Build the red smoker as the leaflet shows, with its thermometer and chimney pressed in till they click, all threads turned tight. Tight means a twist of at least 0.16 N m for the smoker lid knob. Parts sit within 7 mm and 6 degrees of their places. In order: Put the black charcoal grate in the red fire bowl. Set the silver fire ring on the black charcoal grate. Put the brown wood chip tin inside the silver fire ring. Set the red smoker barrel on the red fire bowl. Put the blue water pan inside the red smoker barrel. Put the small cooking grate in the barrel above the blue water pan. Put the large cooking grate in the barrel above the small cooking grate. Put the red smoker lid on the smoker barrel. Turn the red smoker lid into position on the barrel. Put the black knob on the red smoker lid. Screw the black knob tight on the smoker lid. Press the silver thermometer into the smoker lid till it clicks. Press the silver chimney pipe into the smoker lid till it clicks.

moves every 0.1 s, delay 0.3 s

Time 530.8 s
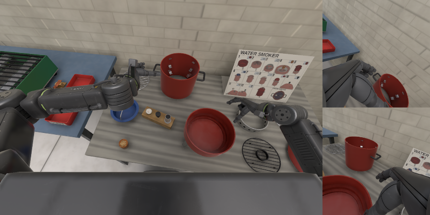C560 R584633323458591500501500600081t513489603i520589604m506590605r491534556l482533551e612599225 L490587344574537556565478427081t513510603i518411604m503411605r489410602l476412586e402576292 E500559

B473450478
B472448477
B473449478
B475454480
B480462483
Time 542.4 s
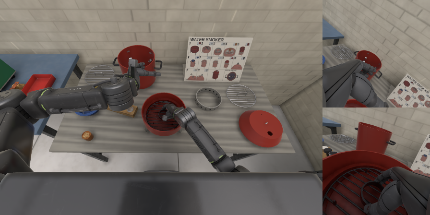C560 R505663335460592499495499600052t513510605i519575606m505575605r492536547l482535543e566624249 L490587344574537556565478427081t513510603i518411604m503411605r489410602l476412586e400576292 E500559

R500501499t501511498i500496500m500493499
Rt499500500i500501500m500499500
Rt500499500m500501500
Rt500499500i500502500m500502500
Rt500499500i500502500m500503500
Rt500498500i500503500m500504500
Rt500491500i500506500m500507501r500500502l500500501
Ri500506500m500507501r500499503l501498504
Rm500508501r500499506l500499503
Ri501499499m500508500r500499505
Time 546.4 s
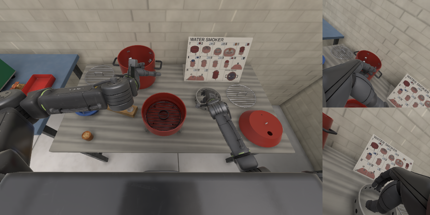C560 R563658359490592538528466590030t513518605i520561606m505561605r492534555l482533550e578621248 L490587344574537556565478427081t513510603i518411604m503411605r489410602l476412586e400576292 E500559

hold
hold
R500500499
hold
hold
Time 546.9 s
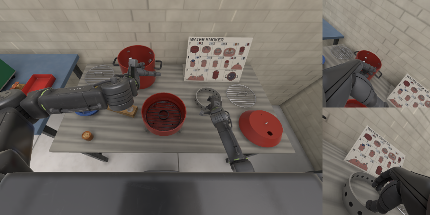C560 R573668357498590543532460586030t513518605i520561606m505561605r492534555l482533550e574623244 L490587344574537556565478427081t513510603i518411604m503411605r489410602l476412586e400576292 E500559

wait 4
R500505499
R500511498
R500518498
R500522498
R500522499
R499520499
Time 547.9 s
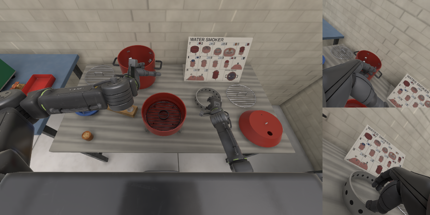C560 R573670357498590543532459586030t513518605i520561606m505561605r492534555l482533550e572623245 L490587344574537556565478427081t513510603i518411604m503411605r489410602l476412586e400576292 E500559

R499515499
R500512499
hold
R500503499
hold
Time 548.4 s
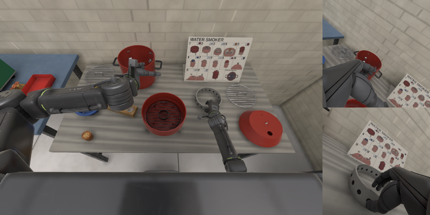C560 R573678357498590543532459586030t513518605i520561606m505561605r492534555l482533550e568624246 L490587344574537556565478427081t513510603i518411604m503411605r489410602l476412586e400576292 E500559

hold
hold
Rt500506500i500494500m500495500
hold
Rt500506499i500493499m500495500
Rt500505500i500493500m500495500
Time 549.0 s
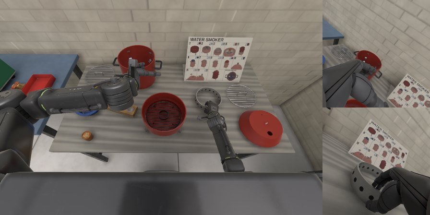C560 R573680356498590543532459586028t513519605i520559606m505560605r492534555l482533550e567624247 L490587344574537556565478427081t513510603i518411604m503411605r489410602l476412586e400576292 E500559

Rt500504500i500494500m500495500
Rt500504500i500495500m500495500
Rt500505500i500494500m500495500
Rt499505500i500494500m500495500
Rt499505500i500494500m500495500
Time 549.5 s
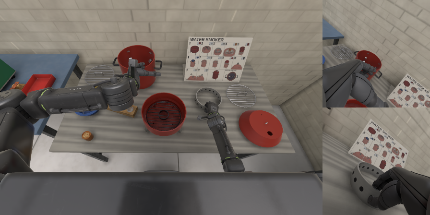C560 R573680356498590543532460586012t513527605i520550606m505552605r492534555l482533550e567624247 L490587344574537556565478427081t513510603i518411604m503411605r489410602l476412586e400576292 E500559

Rt500504500i500499499m500495500
Rt500503499i499496498m500499499
Rt502522491i496486494m499492495r500500499l500500499
Rt506538477i494478489m499485490r500500497l500500498
Rt509547464i492473484m498480486l501500498
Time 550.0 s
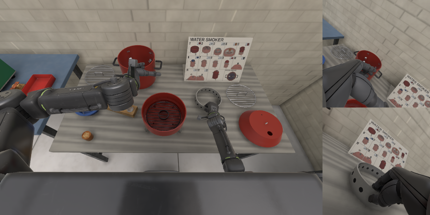C560 R573680357498590543532460586004t512530606i521547607m505545606r492534555l482533550e567624247 L490587344574537556565478427081t513510603i518411604m503411605r489410602l476412586e400576292 E500559

R500500499i493476485l501501498
Rt509544466i493477486m499480485r500500498l501501498
Rr500500498l500500498
Rr500500498l500500498
R500498499
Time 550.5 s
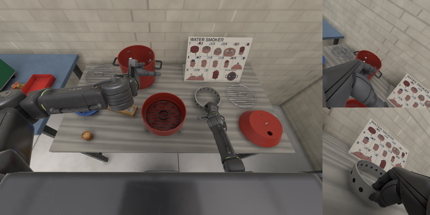C560 R573680356498590543532460586000t512533604i520542605m505544604r492534552l483533547e567624247 L490587344574537556565478427081t513510603i518411604m503411605r489410602l476412586e400576292 E500559

R500493499m498479484r500500498l500500498
R500486499
R500475500e516497494
R499464500501499500500t510543467r499501498l500501499
R492453502500493500500
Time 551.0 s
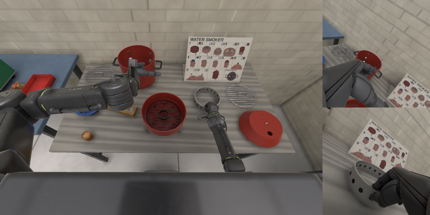C560 R573679356498590543532460586000t511533604i520542605m505544604r492534549l482533544e568624246 L490587344574537556565478427081t513510603i518411604m503411605r489410602l476412586e400576292 E500559

R483446503499487500500
R475444504497481500500
R470444504496478501500
R469444504496476501500
R469445503496475501500
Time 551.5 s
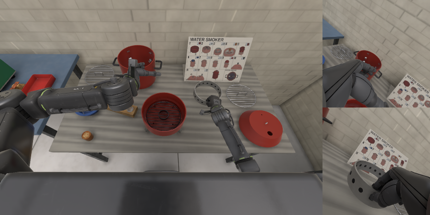C560 R570663357494591542524461589000t512533604i520542605m505544604r491535547l482534543e579621245 L490587344574537556565478427081t513510603i518411604m503411605r489410602l476412586e400576292 E500559

R469448500496475500500
R469452496496476500500
R469458491496476499500
R469464487496476500500
R469469483497475499500
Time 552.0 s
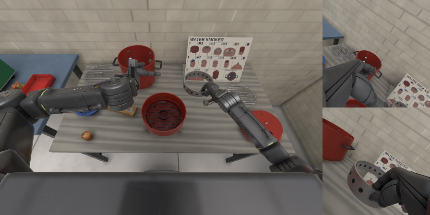C560 R556641359482593531493467594000t512533604i520542605m505544604r491535547l482534543e599608254 L490587344574537556565478427081t513510603i518411604m503411605r489410602l476412586e400576292 E500559

R469473480497475499500
R469477476497476499500
R469481474497476499500
R468484471497476499500
R468486469497476499500
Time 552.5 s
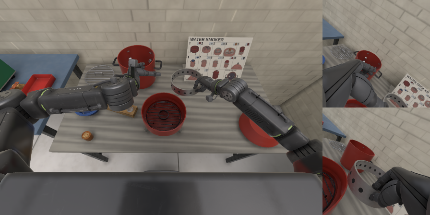C560 R543628352475595518461473588000t512533604i520542605m505544604r491535547l482534543e608596263 L490587344574537556565478427081t513510603i518411604m503411605r489410602l476412586e400576292 E500559

R468489466496476499500m498478483r500501499l500501500
R468491465496476499500
R469493465497477499500
R471495466498478499500
R476497471498483499500
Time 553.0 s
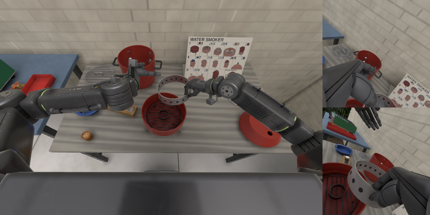C560 R530622339474597503433480571000t512533604i520542605m505544604r491535547l482535543e609591268 L490587344574537556565478427081t513510603i518411604m503411605r489410602l476412586e400576292 E500559

R482497478498487499500
R489498487
hold
hold
hold
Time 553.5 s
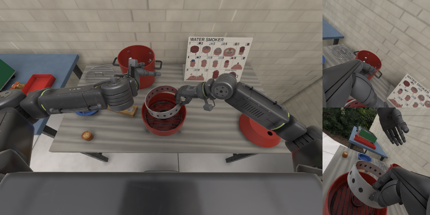C560 R520621326478597493416484551000t512533604i520542605m505544604r491536547l482535543e607591272 L490587344574537556565478427081t513510603i518411604m503411605r489410602l476412586e400576292 E500559

R500498499501500501500
hold
hold
R500504503
R501512506502500500500
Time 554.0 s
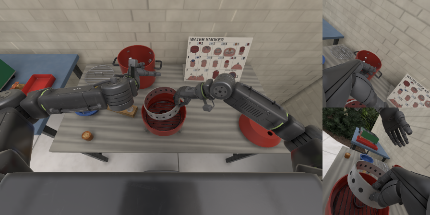C560 R519621326478597493415484551000t512533604i520542605m505544604r491536547l482535543e606591272 L490587344574537556565478427081t513510603i518411604m503411605r489410602l476412586e400576292 E500559

R501524506
R501534503
R501541500
R500542499
R500537498
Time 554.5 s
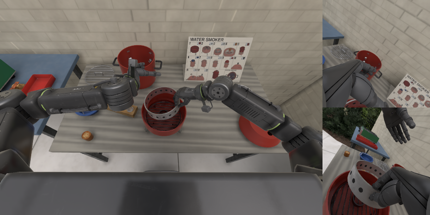C560 R520628328478597494415484550000t512533604i520542605m505544604r491536547l482535543e605594271 L490587344574537556565478427081t513510603i518411604m503411605r489410602l476412586e400576292 E500559

R500531498
R500523499
R500516499
R500512499
R500510499
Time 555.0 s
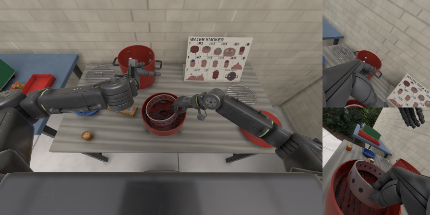C560 R520643328478597494415484550000t512533604i520542605m505544604r491536547l482535543e603598269 L490587344574537556565478427081t513510603i518411604m503411605r489410602l476412586e400576292 E500559

R501510498
R502509497
R503509497t511543467i493477487m498477482
R504509497
R504510497
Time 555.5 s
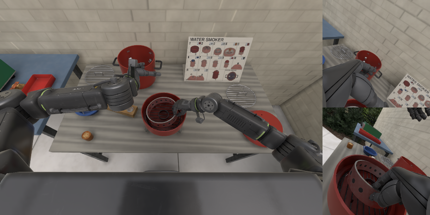C560 R520649328478597494415484550000t512533604i520542605m505544604r491536547l482535543e601600268 L490587344574537556565478427081t513510603i518411604m503411605r489410602l476412586e400576292 E500559

R504510498
R503510498
R503510498
R502510498
R502510498
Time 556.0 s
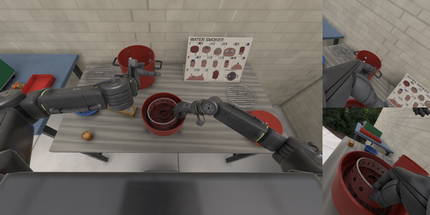C560 R521653327478597494415483550000t513533604i520542606m505544604r491536547l482535543e601601267 L490587344574537556565478427081t513510603i518411604m503411605r489410602l476412586e400576292 E500559

hold
R501503499
hold
hold
hold
